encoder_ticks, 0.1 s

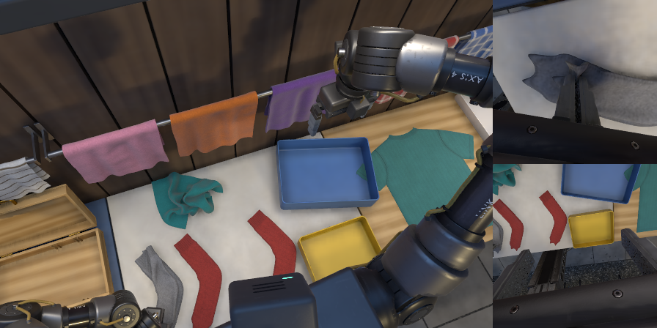R joints -21 142 46 116 -75 47 154, 413 -329 607, 0 0 -100, 0 -100 0, 110. L joints 53 39 -123 118 -47 -50 -140, 223 259 21, 0 0 -100, 88 -47 0, 3. Torso joints 880. Camera 111 17 1284, 38 -17 -91, -39 -92 0
1805,3665,2570,3369,1200,2580,3798,110,2654,2487,647,3393,1513,1479,460,3,880

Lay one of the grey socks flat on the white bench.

1805,3665,2570,3369,1200,2580,3798,110,2653,2489,646,3394,1519,1475,452,1,880
